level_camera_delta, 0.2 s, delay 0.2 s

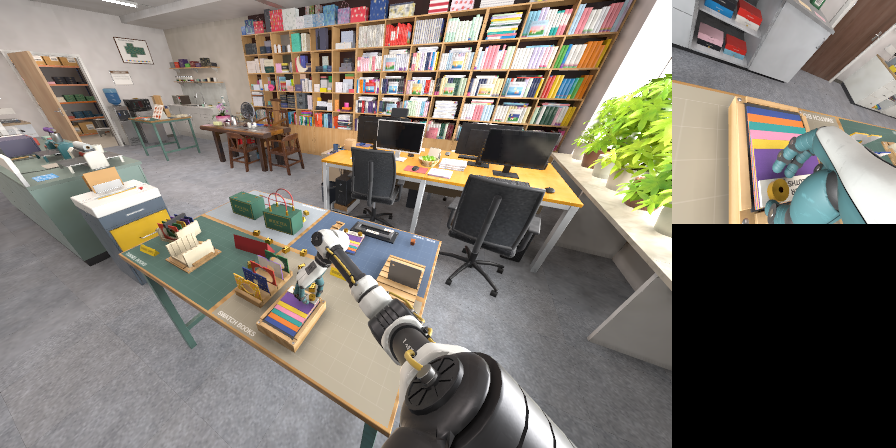R -85 634 525, 1 100 1, -90 2 -44, 31, tips 15 23 124, 25 67 125, 6 71 125, -10 40 66, -22 39 60. Base. Head -46 32. Camera 712, 0 54 84, 100 0 0

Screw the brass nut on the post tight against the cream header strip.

R500501505498461501502t500500500i498504501m500500500r500500499l500500500 B500499499 E501500
